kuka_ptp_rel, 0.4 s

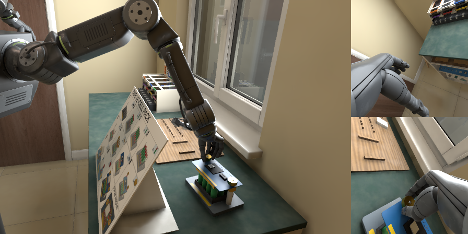R joints 149 54 105 93 -93 -49 -131, 210 -672 92, 0 0 -100, 95 -32 0, 19, tips 7 22 104, 14 53 105, 3 55 105, -10 47 102, -24 49 92. L joints -11 129 31 126 98 -57 60, 447 230 347, 0 0 -100, -100 0 0, 81, tips 13 10 103, 18 -89 104, 3 -90 105, -11 -90 102, -24 -88 86. Torso joints 703. Base. Camera -479 -745 500, 90 24 -38, 28 -96 6

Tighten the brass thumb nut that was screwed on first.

R: PTP_REL {A1 0.08, A2 -0.34, A3 -0.06, A4 0.71, A5 1.12, A6 0.58, A7 0.00}
R: GRIP(2.8)
R: SET_thumb({thumb_x 0.9, thumb_y -6.4, thumb_z 4.9})
R: SET_index({index_x 0.1, index_y 3.4, index_z 1.7})
L: PTP_REL {A1 0.04, A2 -0.15, A3 -0.09, A4 -0.01, A5 -0.04, A6 -0.01, A7 -0.11}
